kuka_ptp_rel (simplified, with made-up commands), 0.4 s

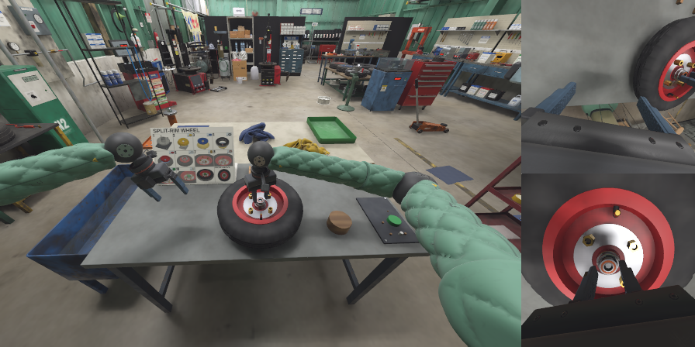R joints 68 33 -76 118 -105 100 61, 632 -24 903, 0 0 -100, -34 94 0, 39. L joints 74 72 -76 126 -83 76 48, 603 303 968, 0 -34 -94, -6 -94 34, 110. Torso joints 656. Base. Camera 148 -1 1426, 77 -4 -63, -5 -100 0

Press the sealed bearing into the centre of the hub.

R: PTP_REL {A1 0.08, A2 0.03, A3 -0.05, A4 0.25, A5 -0.37, A6 0.03, A7 0.16}
R: GRIP(15.7)
